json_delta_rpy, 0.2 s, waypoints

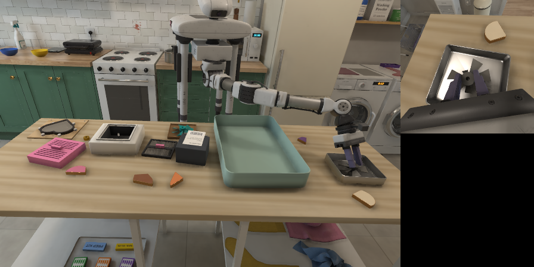R 922 424 41, 60 13 -79, 22 -97 1, 29. Base. Camera 1530 -309 567, -85 16 -50, 17 99 3

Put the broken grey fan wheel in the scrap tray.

{"arm": {"position": {"x": 0.5, "y": -0.8, "z": -1.9}, "grip": 0.43}, "base": {"forward": -0.6, "left": -0.2, "turn_left": 0.0}}
